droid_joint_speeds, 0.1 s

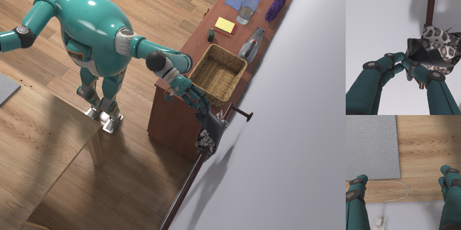R joints 119 -3 99 60 88 107 57, 582 -241 353, 0 0 -100, 0 100 0, 126, tips 0 -75 146, 12 74 147, -12 74 147. L joints 125 110 -70 92 29 -108 50, 297 722 691, 13 95 -27, -4 -27 -96, 0, tips 0 7 146, 12 -5 147, -12 -5 147. Torso joints 474. Camera 806 723 1518, -46 -9 -89, -49 86 17

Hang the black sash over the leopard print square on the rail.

[0.00, 0.00, 0.00, 0.00, 0.00, 0.00, 0.00, 0.00, 0.000, 0.000, 0.000, 0.000, 0.000, 0.000, 0.000, 0.000, 0.000, -0.25, 0.30, -0.16, 0.70, 0.27, -0.14, 0.63, 1.00, 0.000, 0.000, 0.000, 0.000, 0.000, 0.000, 0.000, 0.000, 0.000, 0.000]
